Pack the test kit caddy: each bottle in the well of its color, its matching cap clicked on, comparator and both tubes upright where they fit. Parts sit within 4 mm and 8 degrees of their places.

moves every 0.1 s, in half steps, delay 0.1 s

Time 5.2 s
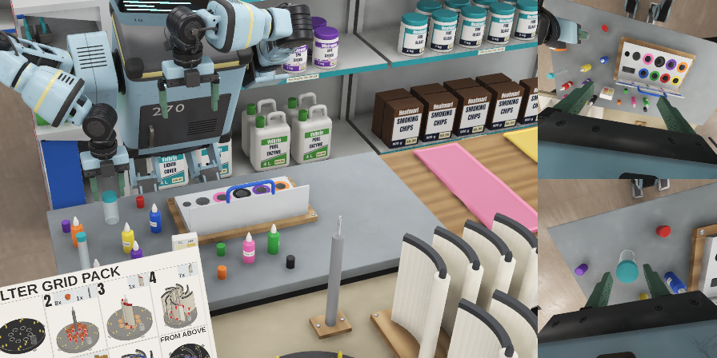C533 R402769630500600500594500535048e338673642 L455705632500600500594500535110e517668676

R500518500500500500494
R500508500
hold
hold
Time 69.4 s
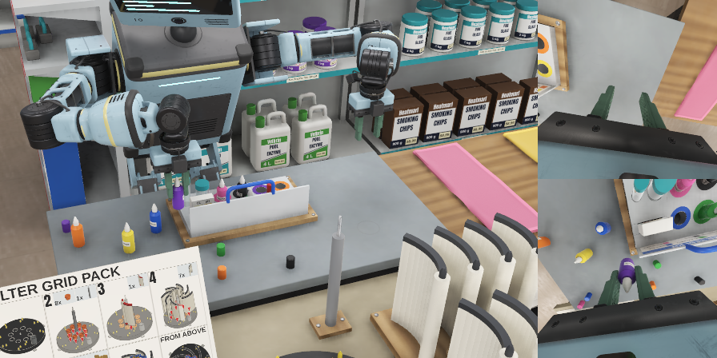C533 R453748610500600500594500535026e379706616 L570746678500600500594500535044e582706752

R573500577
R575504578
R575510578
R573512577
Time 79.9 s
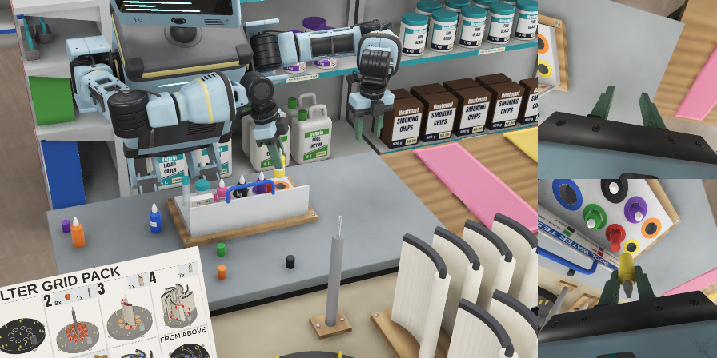C533 R515753646530595494521500598026e425707629 L570746678500600500594500535044e582705753

R521574505498494499505
R510552503
R504526501
R500508500
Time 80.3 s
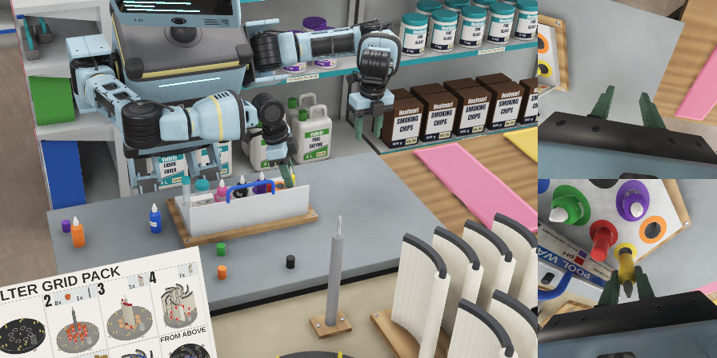C533 R519766647530595495517500599026e428714630 L570746678500600500594500535044e582705753

hold
hold
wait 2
R501502498
R501506498
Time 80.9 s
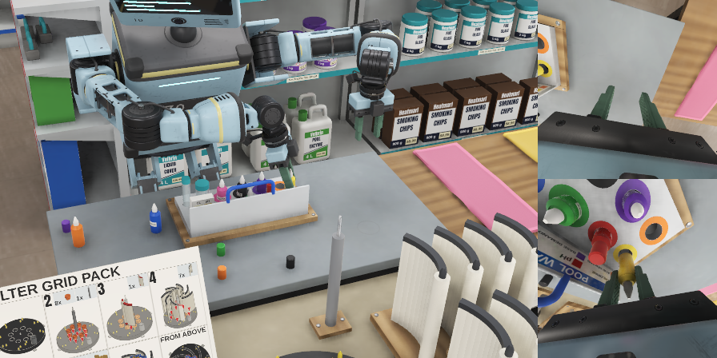C533 R519767647531595494517500599026e428714630 L570746678500600500594500535044e582705753

R501516498
R500524500
R502532501
R502536501
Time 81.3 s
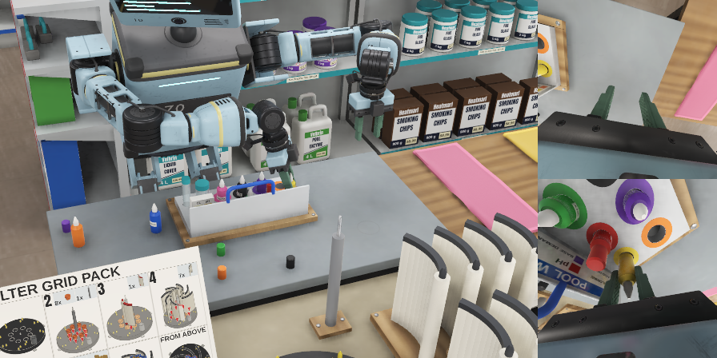C533 R519771647530595495517500599026e428716630 L570746678500600500594500535044e582705753

R500530500
R500520500
R500510500
R500502500500500500511
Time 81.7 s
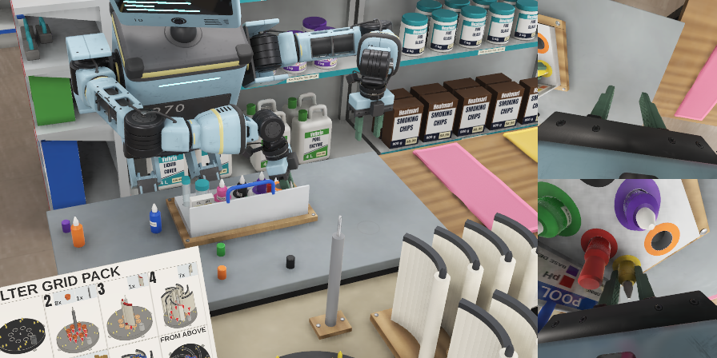C533 R519777647531595495517500599026e428719630 L570746678500600500594500535044e582705753

hold
hold
hold
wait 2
R500490500
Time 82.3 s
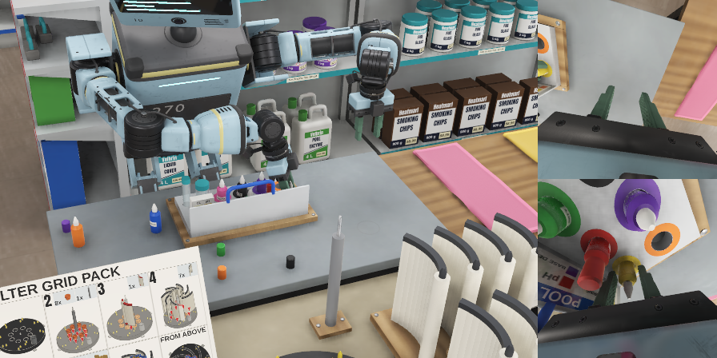C533 R519777647530595495517500599037e428719630 L570746678500600500594500535044e582705753

R498474499
R495444497
R490418493502502501500
R483404483502504501500
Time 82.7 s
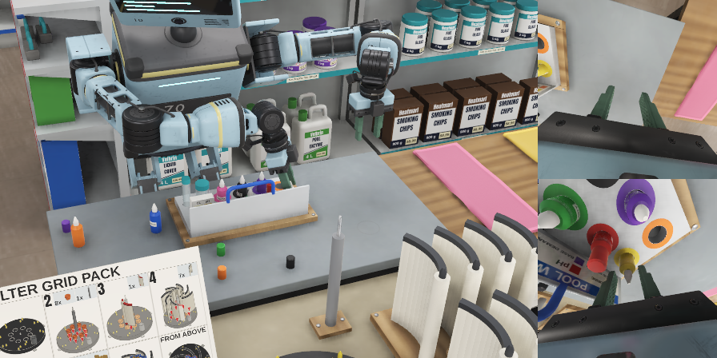C533 R518765646530595495517500598037e427713629 L570746678500600500594500535044e582705753

R473404473500508500500 L498500499
R461420462499510502500 L489500495
R449438451500514503500 L474502489498504499500
R438466439502518501500 L446504476496506499500
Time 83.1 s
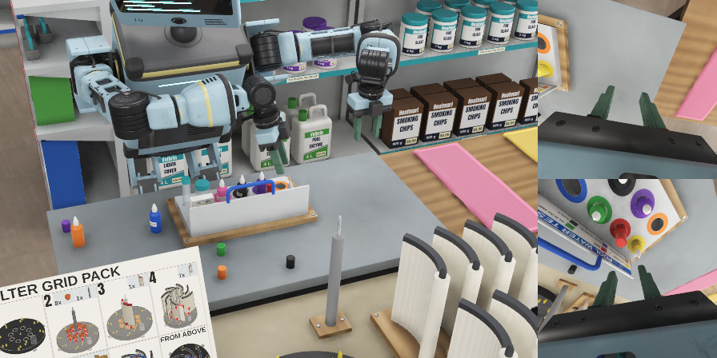C533 R512749639529595493523500597037e422705627 L568746677500600500594500534044e582705752

R428486429502520501500 L418506464494508498500
R421498424500520503500 L401506456494510498500
R421500422500520503500e424494475 L396506456494512498500
R422502423500522503500 L396506456493512500500
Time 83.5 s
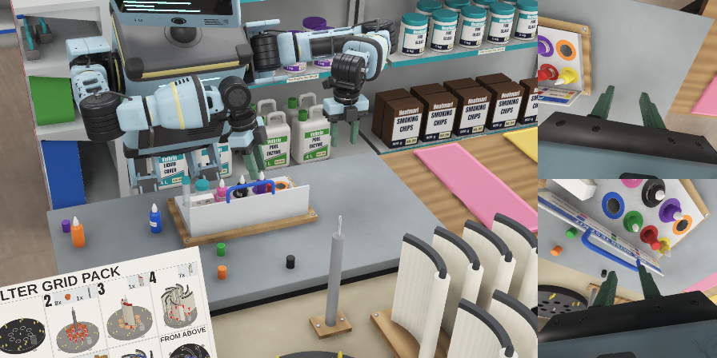C533 R495746624527596489538500593037e407703621 L550748669502600496596500528044e582702743

R423500425500522503500 L396506456493512500500e485466418
R423506425500522503500 L395506455493512500500e478466411
R421512424500522503500 L396506453493512500500e470468405
R423520425500520503500 L395508455493512500500e466472407
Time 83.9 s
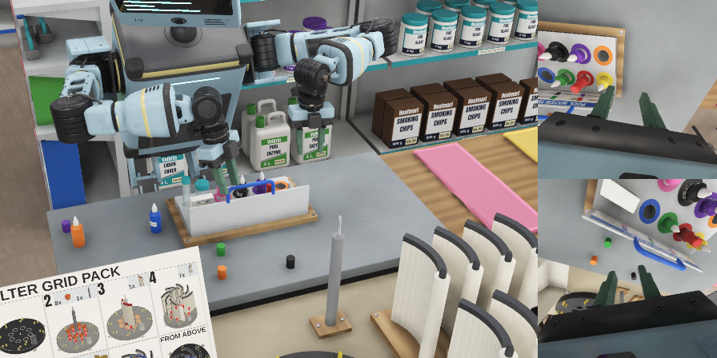C533 R478747608523596486553500585037e391703617 L527749660502600490598500519044e578694725

R425526427502520501500 L395508455493512500500e457472405
R426530428502520501500 L396506456493512500500
R426530428500522503500 L398504454493510500500
R426532428500522503500 L396508456493510500500
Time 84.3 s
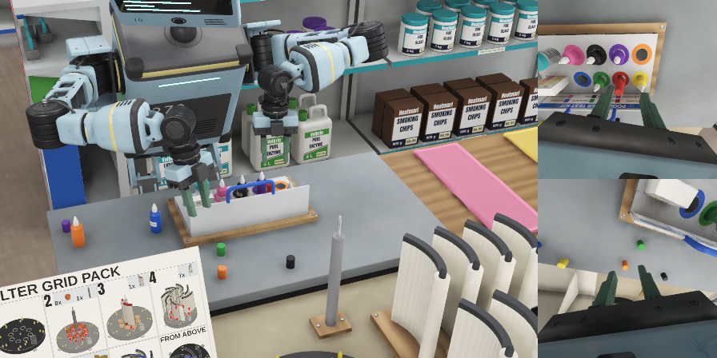C533 R459753590519597483567500574037e374707616 L502751649502599485600499510044e565688699

R425534429502520501500 L395508455492512501500e427486416
R423534428502520501500 L395506455492512501500e422488423
R425532427502520501500 L396504456493512500500e419494428
R426532428502520501500 L395506455493512500500e416498432
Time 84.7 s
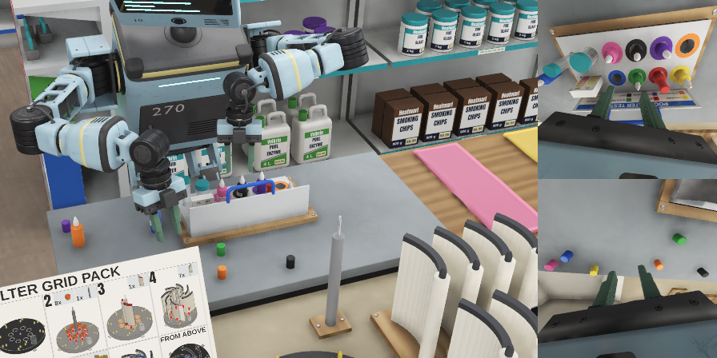C533 R445760576516597482576500565037e367710617 L481752641501598480600500502044e553686686

R428532429502522501500 L395508455492512501500e413502440
R425530429502522501500 L396510456492512501500e412506447
R425532429500520503500 L398514457492512501500e412514452
R426532428500520503500 L398518457493510503500e408518457
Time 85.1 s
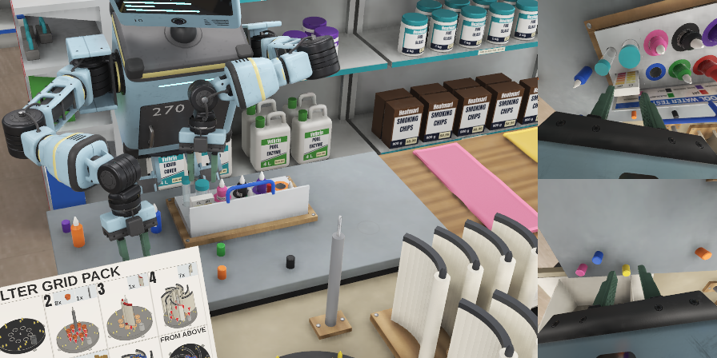C533 R426767559511598481586500550037e360714618 L456755630498597474600500492044e528687670

R428534429502520501500 L399524455494510501500e406522463
R432534434502520501500 L407530458493510500500e413526470
R440530443500518500500 L420528465492510501500e423528477
R461522462500512500500 L446522476e450522487
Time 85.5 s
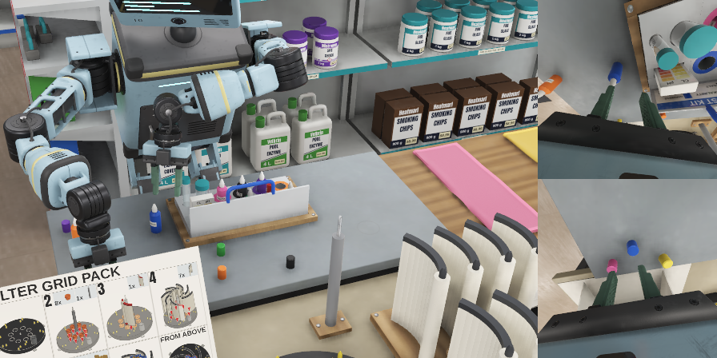C533 R411774545508598481593500537037e362718618 L435760622496595470599500485044e509692663

R480514480 L474514489497504500500e473514493
L492506494e491502499
R498502499
R500500500
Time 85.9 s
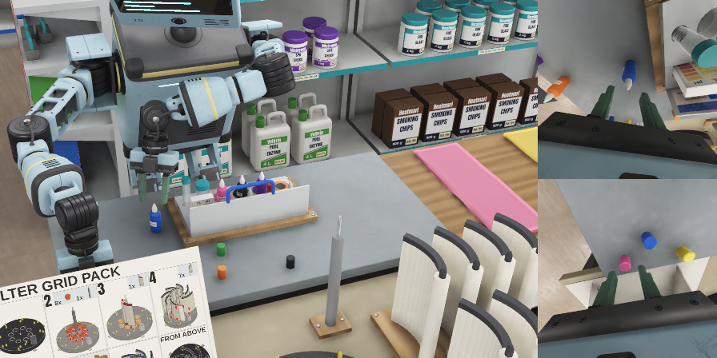C533 R408776542507598481594500535037e363718618 L431762620495595469599500483044e505694662

hold
hold
R500508500 L500506500
R498518499 L499516502
R497532498 L499532502
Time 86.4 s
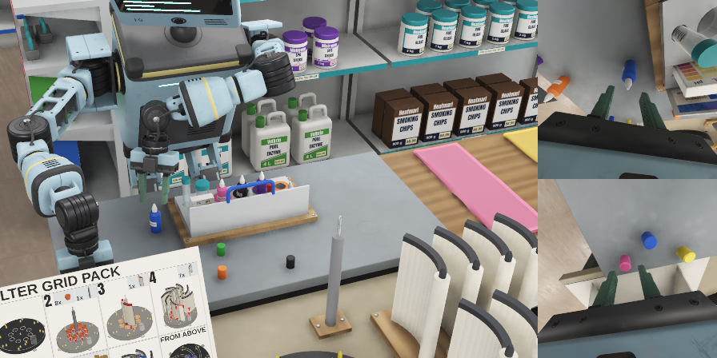C533 R408777542507598481594500535037e363719618 L431763620495595469599500483044e505694662

R497540498 L500544503
R498536499 L502550501
R500522500500500500494 L500548500500500500494
R500510500 L500534500
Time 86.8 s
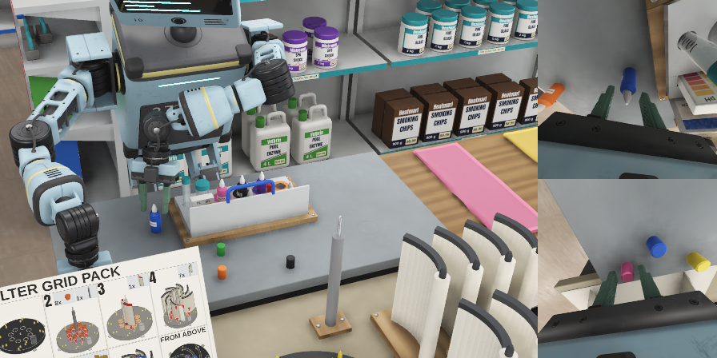C533 R407785542507598481594500535037e364723618 L431773621495595469599500483044e505701661

R500504500500502500494 L500518500
R500500500500502500494 L500508500500500500494
hold
hold
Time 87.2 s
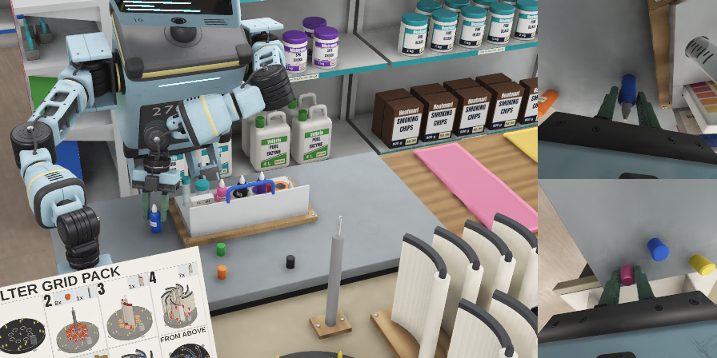C533 R407786542507598481594500535025e364723618 L431776621495595469599500483032e504702660

R500500500500500500494 L500500500500500500494
hold
R500500500500500500494 L500500500500500500494
hold
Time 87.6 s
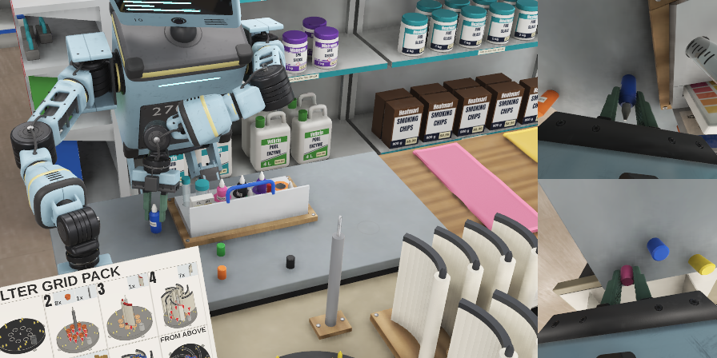C533 R407786542507598481594500535020e364723618 L431777621495595469599500483027e504702660

L500500500500500500494
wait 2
L502490501
L503476500e503482502
L512452501500496500500e511464508
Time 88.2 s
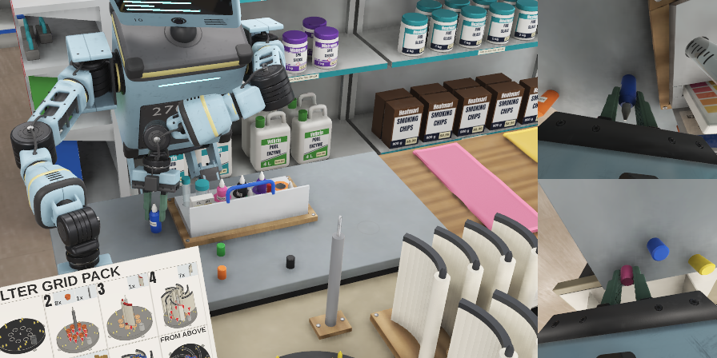C533 R407786542507598481594500535020e364723618 L431775621495595469599500483026e505700661

L524428505500492500500e523454512
L539416511500488500500e537450517
L552412513500484500500e548448522
L563422515502480501500e555450527
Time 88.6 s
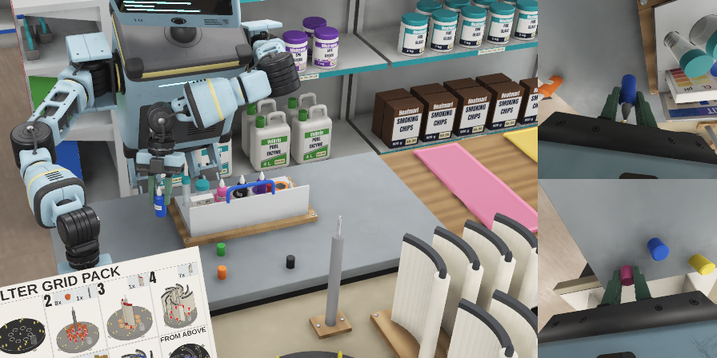C533 R407786542507598481594500535020e364723618 L438759622497595469600500490026e513690664

L570432515500478500500
L584458520501474498500
L596482524501470498500
L600498525500468500500e570484535
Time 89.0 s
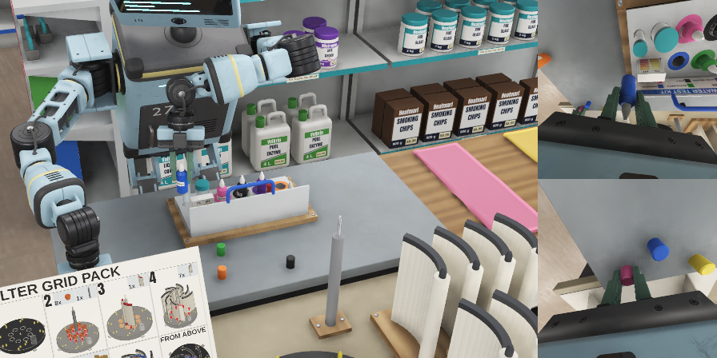C533 R407786542507598481594500535020e364723618 L455747626503595469600500509026e527683671

L597510525500468500500e568490536
L583534522503472500500e556508525
L562558517503480500500e541524512
L540572509500488500500e524534500
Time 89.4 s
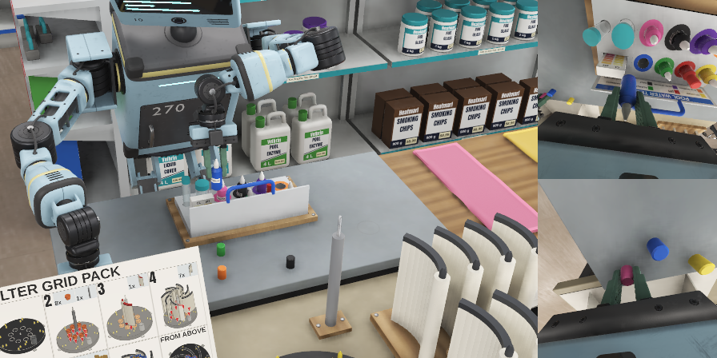C533 R407786542507598481594500535020e364723618 L472750630508595470596500528026e537682676

L524572507500492500505e512534494
L512552504
L504526501
L500510500
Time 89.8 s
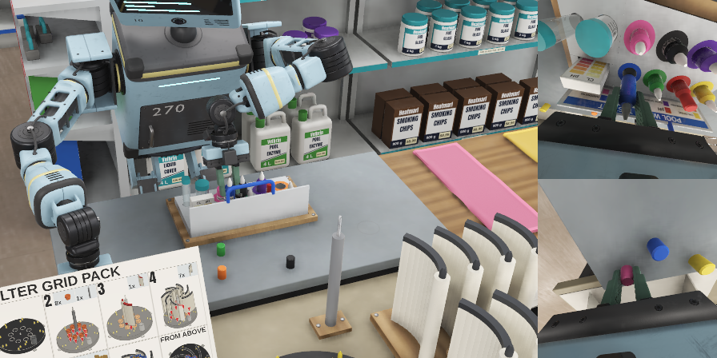C533 R407786542507598481594500535020e364723618 L479764632510595471594500535026e541689675

hold
hold
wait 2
L500502500
L499506502
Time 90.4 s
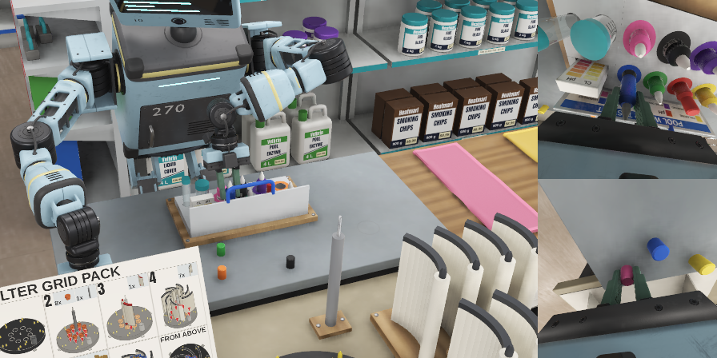C533 R407786542507598481594500535020e364723618 L479766632510595471594500535026e541690675

L499516502
L499524502
L500532500
L500536500
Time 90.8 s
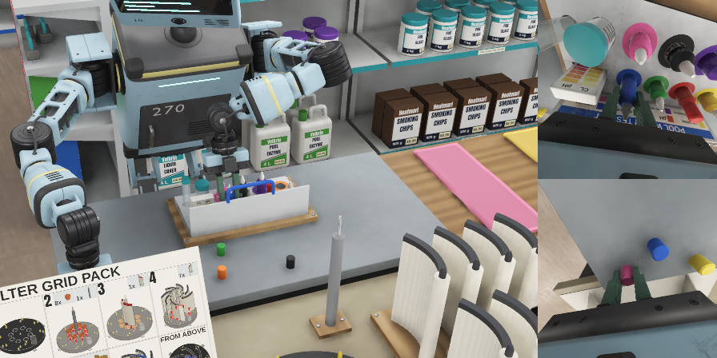C533 R407786542507598481594500535020e364723618 L479770632510595471594500535026e541692674

L500530500
L500520500
L500510500
L500504500500500500511
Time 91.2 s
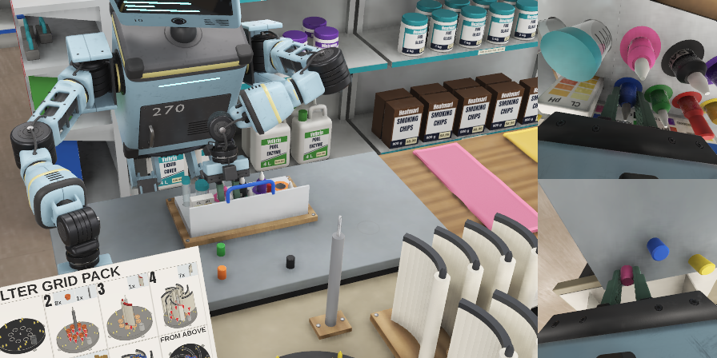C533 R407786542507598481594500535020e364723618 L479775632510595471594500535026e541696673

hold
hold
hold
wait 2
R500490500 L500494500e499492502
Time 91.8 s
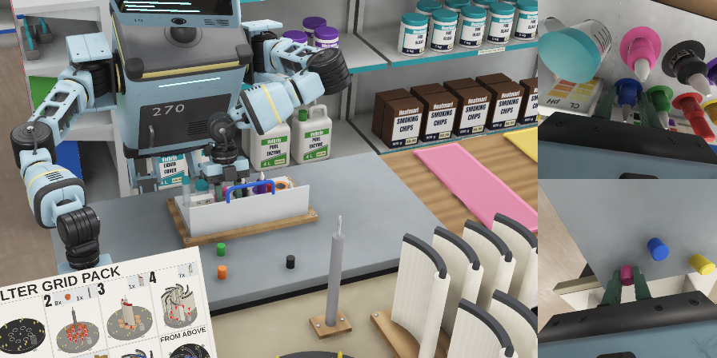C533 R407786542507598481594500535020e364723618 L479776632510595471594500535037e541696673

R500478503 L500486500e498484503
R506460512 L500470500
R515448528 L501456498
R530450551 L503440495
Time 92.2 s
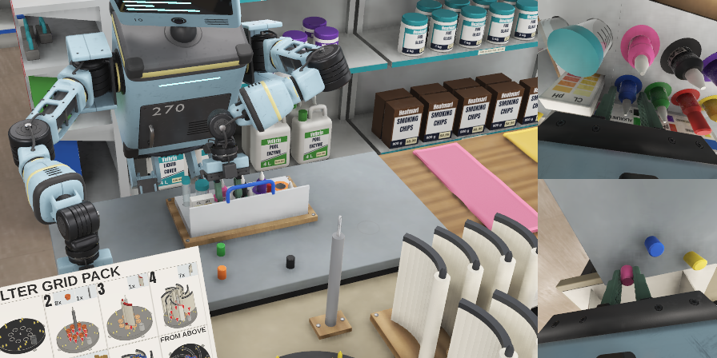C533 R408781543507598481594500534020e363721618 L479772632510595471594500535037e541693673

R542462572 L505428493
R550470582 L510426490502500501500e508464520
R552470586 L512428487e505462521
R552472586 L518434481503500500500
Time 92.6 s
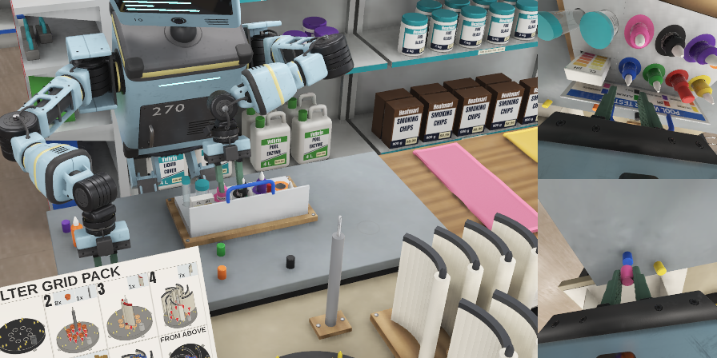C533 R418771559507598481594500534020e355716620 L480756630510595472594501535037e543684678

R553472587e500480500 L523442475504500501500
R553474587 L533462464506500502500
R553472587 L540480455506500502500
R552474586500500500500 L545500451506500502500
